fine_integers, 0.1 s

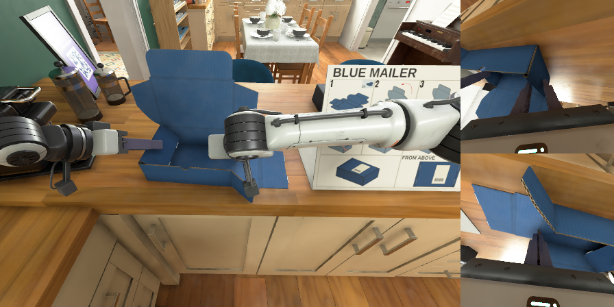R 532 -19 41, 63 2 -78, -4 100 -1, 2. L 539 215 69, 65 -44 -62, 29 90 -34, 31. Base. Head 0 45. Camera 149 0 425, 71 0 -71, 0 -100 0
53213,-1894,4092,-488,24633,76,180,53896,21469,6864,1756,22942,-5584,3093,0,0,0,-5,7857

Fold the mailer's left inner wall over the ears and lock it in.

53137,-1517,3667,-769,24820,200,0,54325,20819,5679,1200,22833,-3936,3782,3,-3,-1,-11,7855
